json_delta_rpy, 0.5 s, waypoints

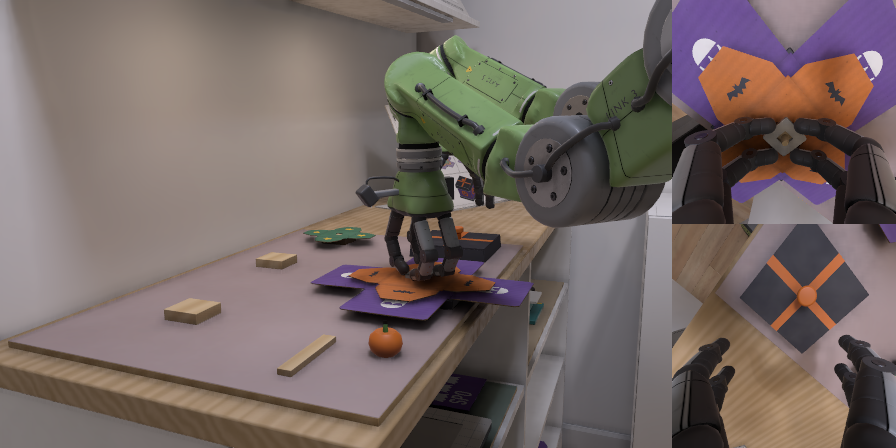R 417 -394 944, 0 0 -100, 70 71 0, 122, tips 18 -69 147, 18 70 147, -18 69 147, -18 -69 147. L 368 -67 892, -2 -4 -100, 73 -69 1, 17, tips 19 17 130, 18 -16 130, -18 -13 130, -18 15 131. Base. Camera 106 732 1124, 43 -88 -18, -90 -44 -2

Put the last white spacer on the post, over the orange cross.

{"right": {"position": {"x": -0.2, "y": -0.3, "z": 0.0}, "thumb": {"thumb_x": 0.0, "thumb_y": -0.1, "thumb_z": 0.0}, "index": {"index_x": 0.0, "index_y": -0.5, "index_z": -0.8}, "middle": {"middle_x": 0.0, "middle_y": -0.2, "middle_z": -0.3}, "ring": {"ring_x": 0.0, "ring_y": 0.2, "ring_z": -0.3}}, "left": {"position": {"x": 0.3, "y": 0.4, "z": -3.5}, "rotation": {"roll": 1.7, "pitch": -1.6, "yaw": 0.0}, "grip": 0.02, "thumb": {"thumb_x": -0.1, "thumb_y": -2.4, "thumb_z": -1.4}, "index": {"index_x": 0.0, "index_y": 4.0, "index_z": -2.0}, "middle": {"middle_x": 0.0, "middle_y": 3.5, "middle_z": -1.0}, "ring": {"ring_x": 0.0, "ring_y": -5.0, "ring_z": -2.0}}, "base": {"forward": 0.0, "left": -0.1, "turn_left": 0.0}}
